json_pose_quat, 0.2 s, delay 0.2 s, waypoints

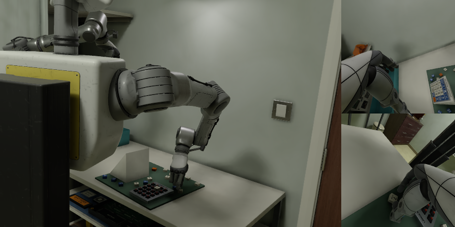R 570 -197 31, -1 1 -100, -100 -7 1, 14, tips 16 29 122, 18 72 124, 7 47 80, -11 44 72. L 591 159 493, 0 0 -100, -100 0 0, 104, tips 9 10 133, 25 -112 135, 6 -113 135, -11 -113 131. Base. Camera -667 -537 621, 93 30 -20, 32 -94 7
{"right": {"position": [0.570, -0.197, 0.031], "rotation": [0.001, 0.732, -0.682, -0.005], "gripper": 0.014, "thumb": [0.016, 0.029, 0.122], "index": [0.018, 0.072, 0.124], "middle": [0.007, 0.047, 0.080], "ring": [-0.011, 0.044, 0.072]}, "left": {"position": [0.591, 0.159, 0.493], "rotation": [0.000, 0.707, -0.707, -0.001], "gripper": 0.104, "thumb": [0.009, 0.010, 0.133], "index": [0.025, -0.112, 0.135], "middle": [0.006, -0.113, 0.135], "ring": [-0.011, -0.113, 0.131]}, "base": [0.000, 0.000, 0.000]}

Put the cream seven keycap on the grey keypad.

{"right": {"position": [0.571, -0.199, 0.025], "rotation": [0.002, 0.736, -0.677, -0.001], "thumb": [0.017, 0.030, 0.122], "ring": [-0.011, 0.044, 0.071]}, "left": {"position": [0.591, 0.160, 0.493]}}
